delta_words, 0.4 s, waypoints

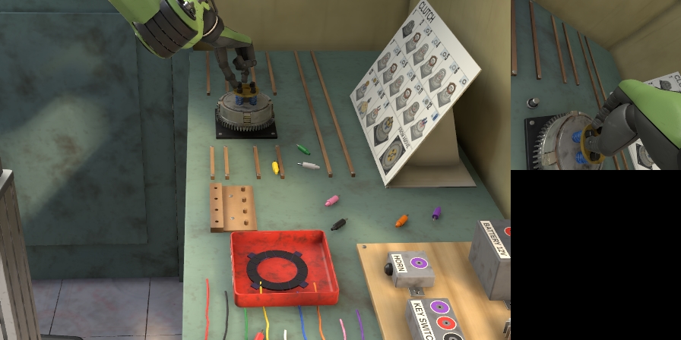R -16 706 1531, 25 95 -17, 67 -4 74, 6, tips 15 32 125, 15 63 125, 6 43 74, -10 40 66. Base. Camera 814, 2 53 85, 100 -3 0

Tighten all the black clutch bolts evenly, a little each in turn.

R down 1 near 1 tipaway 0 close 2t500503500i500498500m500500500r500500500 B500500500
